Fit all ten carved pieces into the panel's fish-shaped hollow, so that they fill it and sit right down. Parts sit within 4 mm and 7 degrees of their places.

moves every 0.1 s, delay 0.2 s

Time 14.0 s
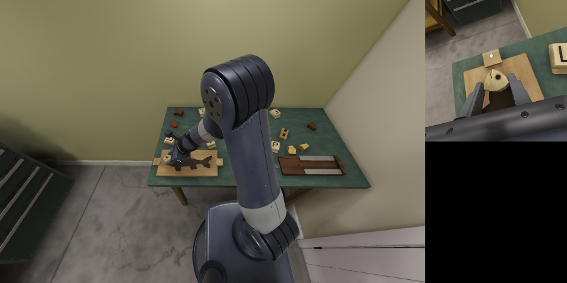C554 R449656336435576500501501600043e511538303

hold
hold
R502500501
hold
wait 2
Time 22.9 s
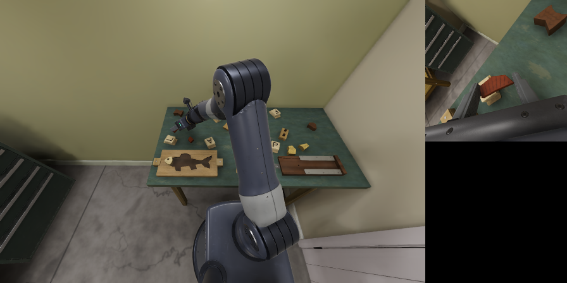C554 R453650377436572528563528573056e514541311

R509502471499530494500
R511504471500531493500
R513505470501531493500
R516507472502530492500
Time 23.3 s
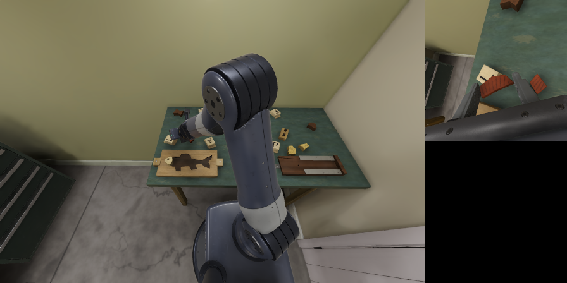C554 R457650365461577551591522535056e509536297

R517507474502530491500
R517508476503528491500
R517510477503525491500
R515511481502517492500
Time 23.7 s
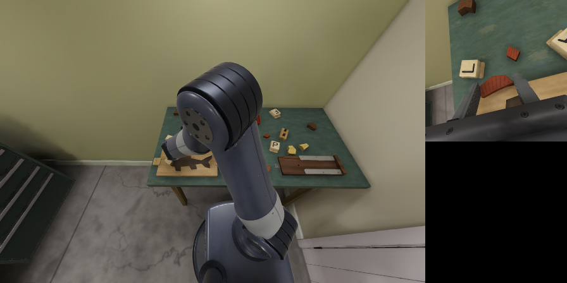C554 R463653353497578563599510491056e500537290

R512510486500509493500
R508506492499504496500
R503502497
hold
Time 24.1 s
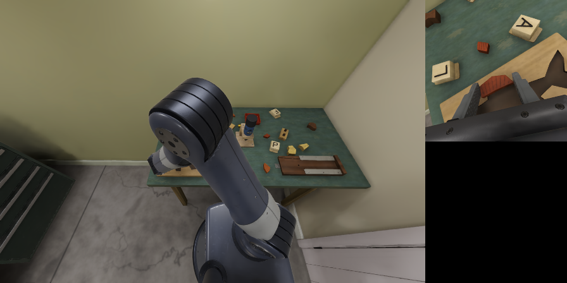C554 R469658346520575563595500470056e494540289

hold
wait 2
R501500501
R501501501
hold
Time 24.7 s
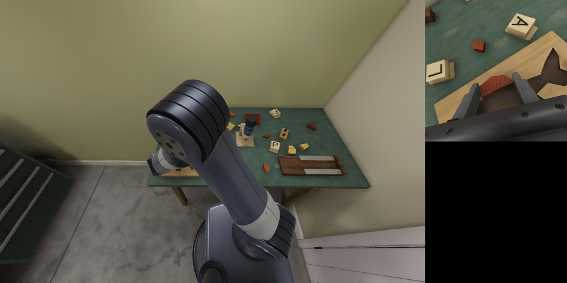C554 R469658346521575563595499469056e494540289

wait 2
R500499499
R499500498500501500500
R499501498
R500503499
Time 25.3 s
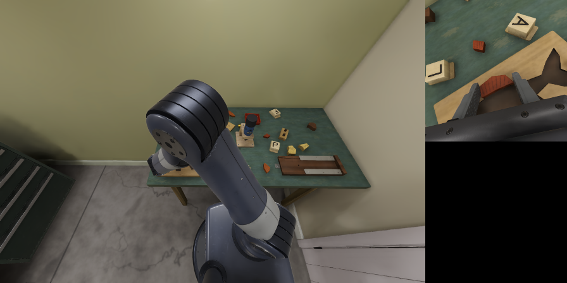C554 R469658345521575563595499469056e493541289

R501504500
R501504501
R501504501
R501504501
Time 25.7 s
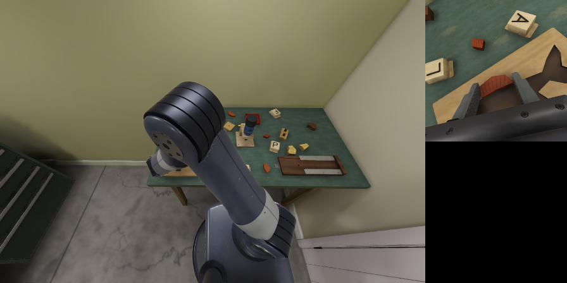C554 R469660345521575562595499469056e492542289

hold
R500501500
hold
hold
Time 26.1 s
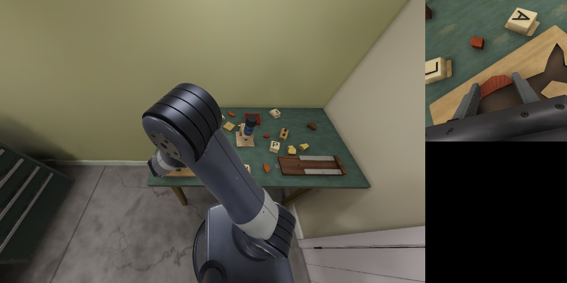C554 R469662346521575562595499469056e491543290

R501500500500500500510
hold
hold
hold
hold
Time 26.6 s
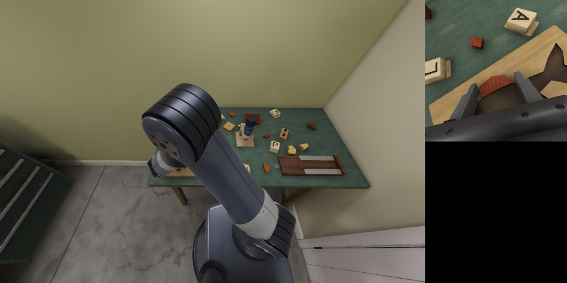C554 R469662346521575563595499468066e491543290

hold
R501492500
R501485501
R502483505501501501500
R502486511501503502500
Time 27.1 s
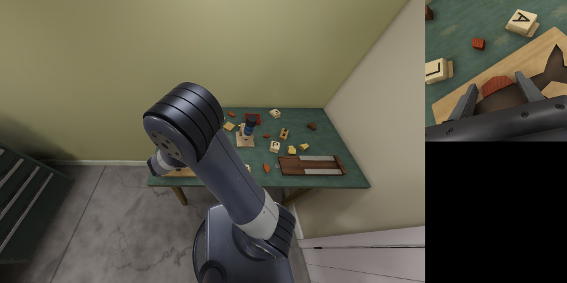C554 R469658346521575562595499469066e493541289

R504489526500505502500
R506492540499507501500
R508497548497509501500
R508501547496508500500
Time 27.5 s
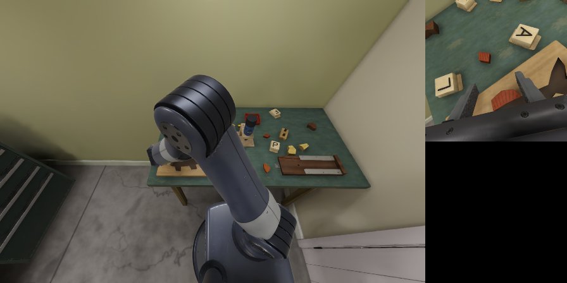C554 R470654357524576561592502462066e496540293

R506503537498506500500
R504504524499504500500
R502503511
hold
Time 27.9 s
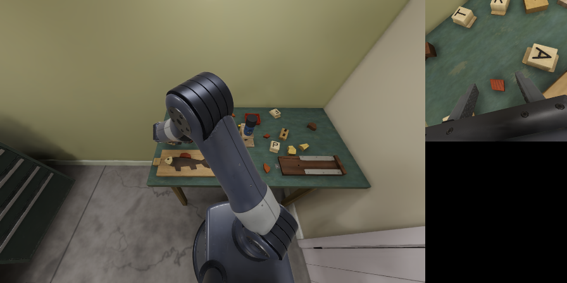C554 R472655373530578555588500453066e496546303

hold
R501499499
hold
hold
R501499499
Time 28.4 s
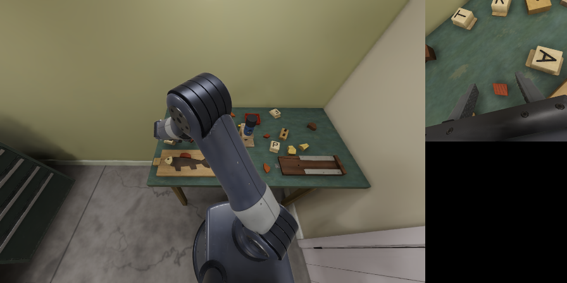C554 R472655374530578555588500452066e496546304

hold
R501499499
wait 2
R502505501500500500480
R503511502
R503515503
R503517502500500501500
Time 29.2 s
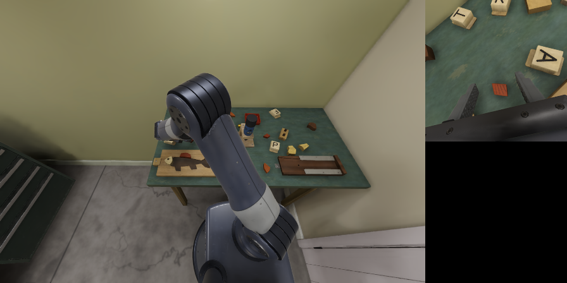C554 R473658374530578555588500453057e495547305

R502515501
R502510500
R501504499
hold
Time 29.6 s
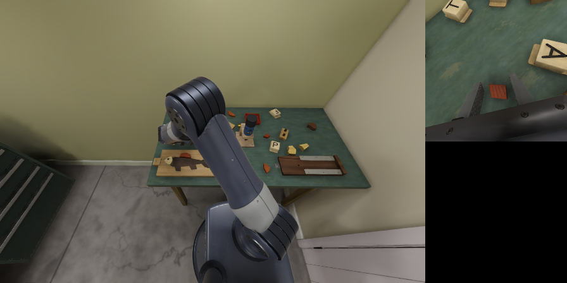C554 R473664375529579554588500453046e493551308

hold
hold
R501499500501500500468
hold
R501500499500500500500
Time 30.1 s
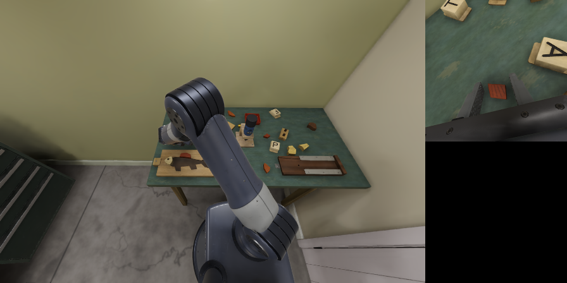C554 R473664375529578555588500453044e493551308

hold
hold
hold
hold
